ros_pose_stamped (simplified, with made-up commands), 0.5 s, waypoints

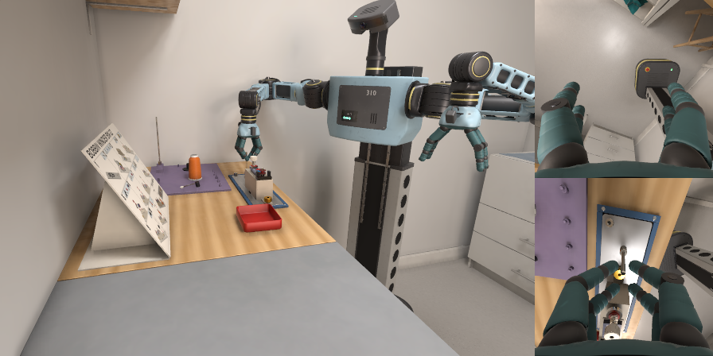R 326 -359 107, 0 -1 -100, -95 31 0, 13, tips 19 -14 131, 19 14 131, -19 14 131, -19 -14 131. L 285 360 219, 0 0 -100, 0 -100 0, 112, tips 19 66 131, 19 -66 131, -19 -66 131, -19 66 131. Base. Camera 1187 594 406, -68 -67 -29, -70 71 2
right_pose: {position: {x: 0.3259, y: -0.3585, z: 0.1073}, orientation: {x: 0.587, y: -0.809, z: 0.001, w: 0.002}}
right_gripper: {position: 0.0125}
right_thumb: {thumb_x: 0.0185, thumb_y: -0.0144, thumb_z: 0.1312}
right_index: {index_x: 0.0186, index_y: 0.0143, index_z: 0.1312}
right_middle: {middle_x: -0.0186, middle_y: 0.0136, middle_z: 0.1311}
right_ring: {ring_x: -0.0186, ring_y: -0.0136, ring_z: 0.1313}
left_pose: {position: {x: 0.2854, y: 0.3599, z: 0.2192}, orientation: {x: -1.000, y: 0.000, z: 0.001, w: 0.000}}
left_gripper: {position: 0.1117}
left_thumb: {thumb_x: 0.0186, thumb_y: 0.0661, thumb_z: 0.1310}
left_index: {index_x: 0.0186, index_y: -0.0661, index_z: 0.1310}
left_middle: {middle_x: -0.0186, middle_y: -0.0661, middle_z: 0.1310}
left_ring: {ring_x: -0.0186, ring_y: 0.0661, ring_z: 0.1310}
base: {forward: 0.0000, left: 0.0000, turn_left: 0.000}

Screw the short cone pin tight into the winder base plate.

right_pose: {position: {x: 0.3043, y: -0.3668, z: 0.1079}, orientation: {x: 0.963, y: -0.268, z: -0.002, w: 0.000}}
right_gripper: {position: 0.0129}
right_thumb: {thumb_x: 0.0185, thumb_y: -0.0141, thumb_z: 0.1312}
right_index: {index_x: 0.0186, index_y: 0.0137, index_z: 0.1312}
right_middle: {middle_x: -0.0186, middle_y: 0.0145, middle_z: 0.1311}
right_ring: {ring_x: -0.0186, ring_y: -0.0145, ring_z: 0.1313}
left_pose: {position: {x: 0.2852, y: 0.3598, z: 0.2194}, orientation: {x: -1.000, y: 0.000, z: 0.001, w: 0.000}}
